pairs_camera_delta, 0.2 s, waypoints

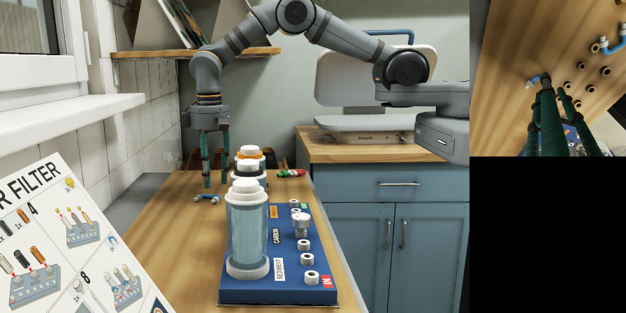R -58 61 1016, 3 97 24, 39 -23 89, 45. Base. Camera 1207, -3 -97 -24

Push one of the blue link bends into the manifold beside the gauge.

position x=+0 y=+4 z=+1 rotation rx=+0.0 ry=+0.1 rz=+0.3 | base forward=+0 left=+0 turn_left=+0.0
